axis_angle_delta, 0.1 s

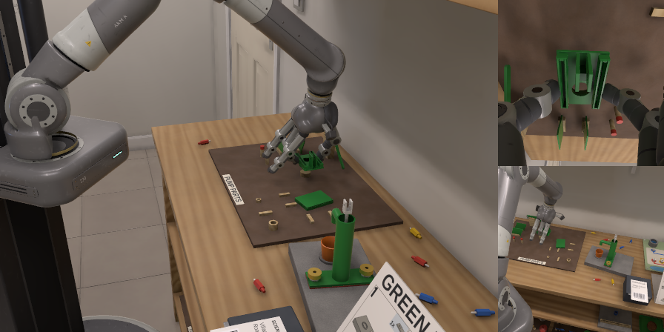R 529 407 75, -15 21 -97, -81 -58 0, 44, tips 0 -35 175, 30 105 172, 0 33 177, -30 102 173. Camera 818 -793 675, -31 83 -46, 94 35 0

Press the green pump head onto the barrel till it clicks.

position: 1.2 -3.0 2.6; rotation: 0.58 -0.80 -0.15 3.4; gripper: 2.9; thumb: 0.0 2.8 -0.9; index: 0.0 0.3 -0.3; middle: 0.0 -4.3 -1.8; ring: 0.0 0.0 0.0
